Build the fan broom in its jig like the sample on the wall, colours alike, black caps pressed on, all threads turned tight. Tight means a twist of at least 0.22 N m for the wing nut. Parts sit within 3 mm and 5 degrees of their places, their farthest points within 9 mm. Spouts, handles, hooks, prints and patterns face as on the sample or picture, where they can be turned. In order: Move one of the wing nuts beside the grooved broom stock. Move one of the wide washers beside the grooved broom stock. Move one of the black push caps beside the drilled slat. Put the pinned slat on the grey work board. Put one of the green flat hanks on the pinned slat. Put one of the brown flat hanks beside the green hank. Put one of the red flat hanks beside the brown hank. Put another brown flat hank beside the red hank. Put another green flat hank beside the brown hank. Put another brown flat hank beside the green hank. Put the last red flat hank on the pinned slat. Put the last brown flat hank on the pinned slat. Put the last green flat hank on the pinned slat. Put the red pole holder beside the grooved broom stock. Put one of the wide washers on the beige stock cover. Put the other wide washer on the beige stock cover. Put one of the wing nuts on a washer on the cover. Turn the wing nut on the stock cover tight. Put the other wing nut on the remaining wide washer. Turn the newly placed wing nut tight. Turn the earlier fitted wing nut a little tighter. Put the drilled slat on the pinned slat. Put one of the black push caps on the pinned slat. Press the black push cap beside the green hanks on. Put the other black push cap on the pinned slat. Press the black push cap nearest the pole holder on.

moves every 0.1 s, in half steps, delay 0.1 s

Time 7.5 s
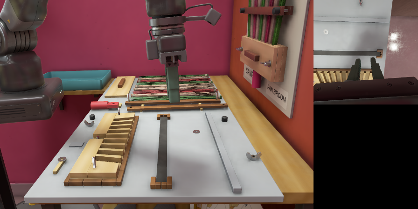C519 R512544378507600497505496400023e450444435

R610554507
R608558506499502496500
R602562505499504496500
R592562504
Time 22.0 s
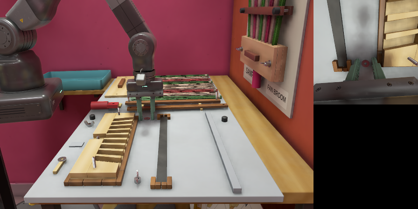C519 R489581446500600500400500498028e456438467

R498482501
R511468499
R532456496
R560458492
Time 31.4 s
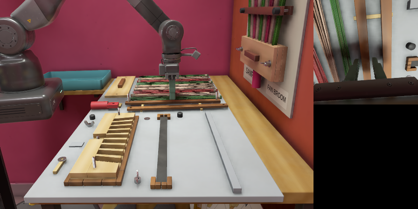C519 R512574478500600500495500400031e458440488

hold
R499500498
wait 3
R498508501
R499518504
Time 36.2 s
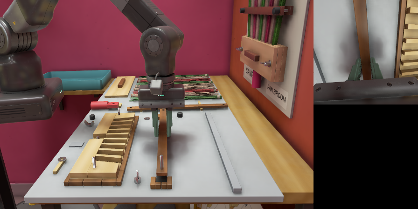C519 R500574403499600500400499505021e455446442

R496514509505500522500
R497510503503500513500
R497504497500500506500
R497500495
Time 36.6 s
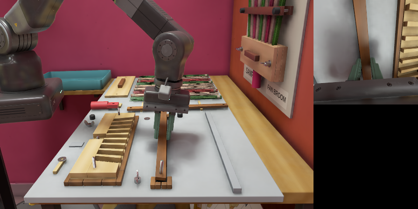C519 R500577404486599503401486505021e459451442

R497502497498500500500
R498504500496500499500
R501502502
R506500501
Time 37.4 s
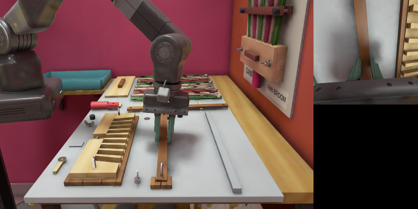C519 R501579403494600501400494505021e458449442

hold
R497500503
hold
hold
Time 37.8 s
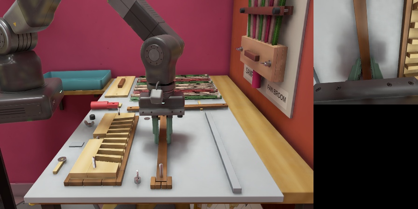C519 R500579404500600501400500505021e457448441

R497500503500500500510
R497500503500500500507
hold
hold
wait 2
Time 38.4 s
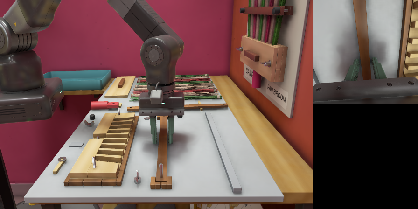C519 R500580404500600501400500505028e457448442

R500492500
R500480500
R502466515500490500500
R506458541500470500500
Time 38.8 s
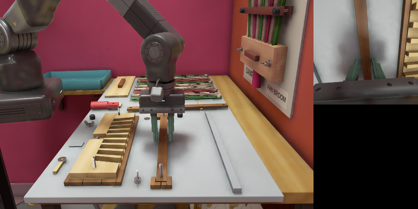C519 R501576405500600501400500503028e456446443

R514462569500448500500
R520476592500430500500
R523490605500422500500
R525496607500418500500
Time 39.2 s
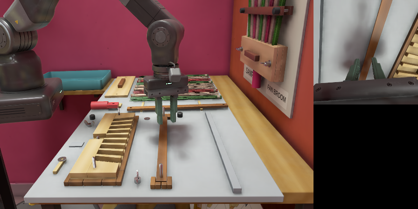C519 R505571422499600500410499457028e456441455

R523498607500418500500
R525498607501418502500
R525498607501418502500
R525500607500418500500
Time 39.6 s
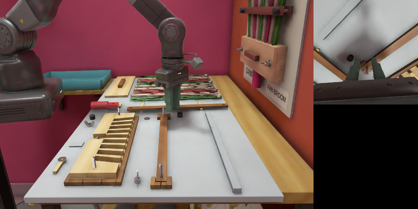C519 R511571445498600500451499413028e458440468

R523500605500418500500
R523498605500418500500
R525498605500418500500
R525498605500418500500
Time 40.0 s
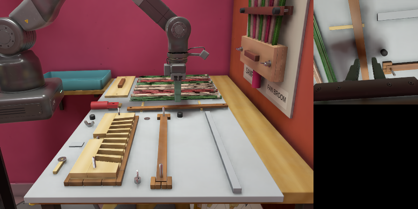C519 R517571468499600498510498401028e459441482

R525500605500418502500
R525498605500418500500
R525498605500418500500
R525498605500418500500
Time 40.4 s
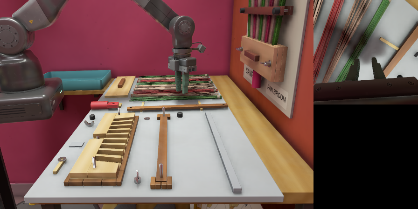C519 R523571490499600497566498425028e460444495

R525500605500418500500
R525500605500418500500
R525498605500418500500
R525498605500418500500
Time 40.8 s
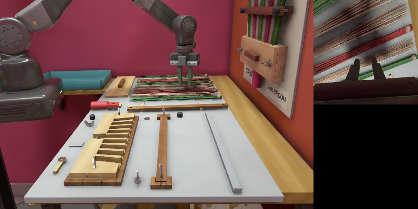C519 R529571513501600496597498476028e460449508

R525498605500418500500
R527498606500418498500
R528498604500418498500
R526500603500418498500
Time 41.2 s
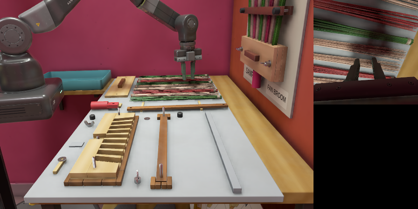C519 R535571536503600497593498536028e461457520

R525498605500418498500
R525498605500418500500
R524498603500420500500
R524500601502422499500
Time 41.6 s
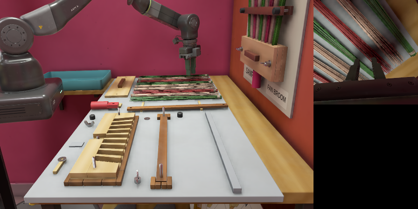C519 R541571559504600499556499583028e461468530

R522502592502428499500
R517506579502438499500
R512508559502452499500
R509510539500468500500
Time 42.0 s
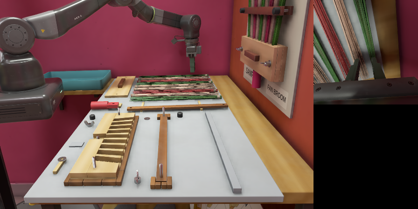C519 R545572576505600502513497599028e462482538

R505510520500482500500
hold
hold
R499498498
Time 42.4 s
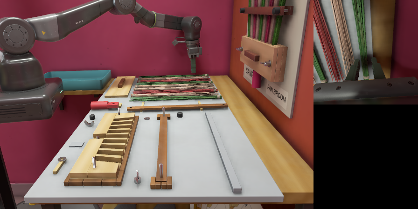C519 R546574579504600502505498600028e463487540

hold
hold
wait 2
R497496495
R498496493
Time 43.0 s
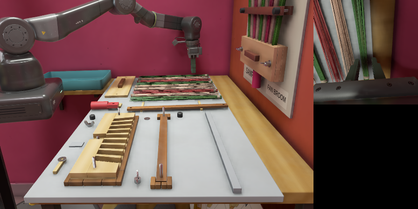C519 R546574579504600502505497600028e463487540

hold
hold
hold
R499506496500498500500
R497514495500498502500
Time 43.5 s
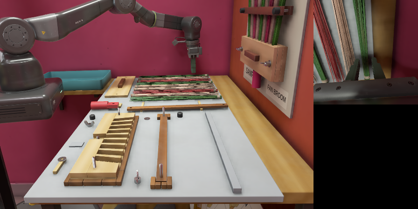C519 R546574579504600502505497600028e463487539

R497518495
R499516498
R499508498
hold
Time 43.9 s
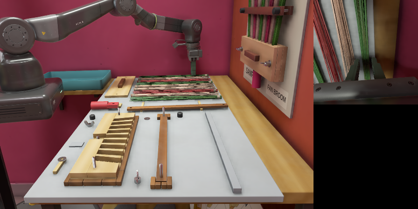C519 R546578578503600502505498600028e464490540

hold
hold
R499498498500500500472
hold
hold
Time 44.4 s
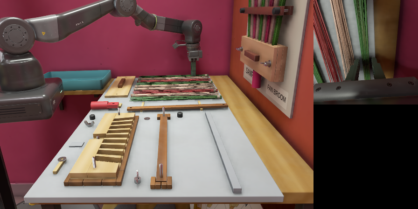C519 R546578578503600502505498600028e464490540

hold
hold
hold
R499494498
R499480498
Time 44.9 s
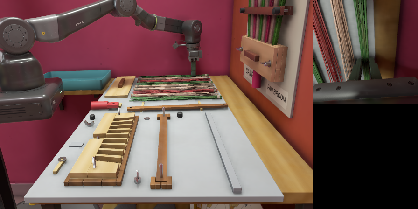C519 R546578578503600502505498600018e464490540

R497462495500502500500
R489444477500510500500
R484438451500522500500
R473446417500536500500
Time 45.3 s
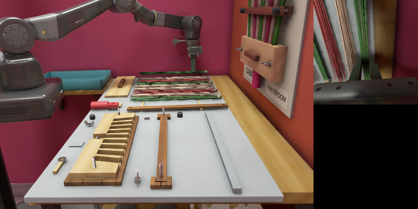C519 R545570575504600502510498599018e462478536

R465468392500548500500
R462484381500554502500
R462492379500556502500
R462498379500556502500
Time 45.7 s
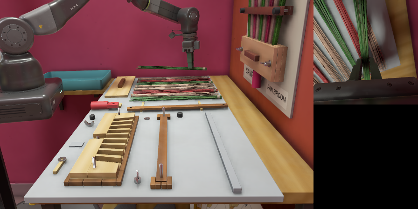C519 R538564553504600501544498590018e458457524

R460498379500554502500
R460498381498554501500
R462498381498556500500
R462498381500556500500
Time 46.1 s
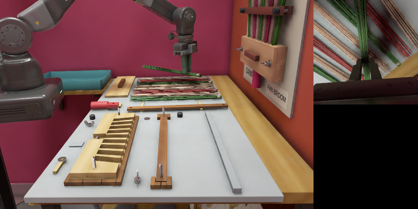C519 R530564527504600498577498564018e456446512

R462498379500554502500
R462498379500554502500
R462498381500554500500
R460498381500554500500
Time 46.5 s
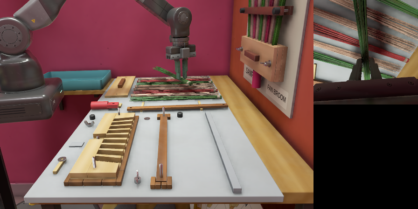C519 R522564502502600497596498528018e454439499

R460498381500554502500
R462498381500556502500
R462498381500556500500
R461498383500554500500
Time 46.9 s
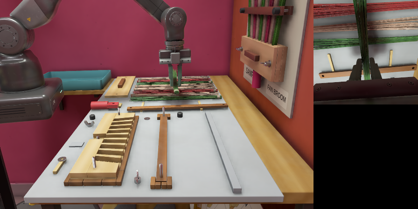C519 R513564476501600497599499487018e452434485

R461498383500554502500
R461498383500554502500
R462498381498556500500
R461498383498556500500
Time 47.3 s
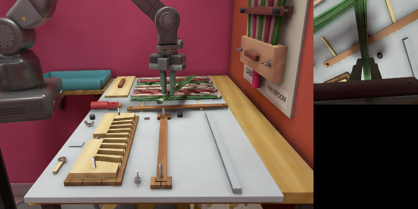C519 R505564451499600497586500449018e451433471

R461498383500554500500
R461500383500554500500
R463500384500554500500
R463498384500554500500
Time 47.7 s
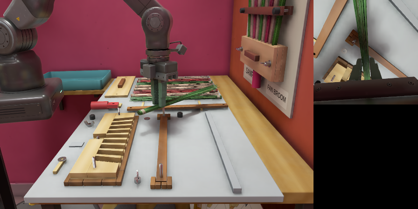C519 R497564426498600498558500418018e448433456

R461498383500556500500
R461498385500556500500
R461498385500554500500
R462500387498552500500
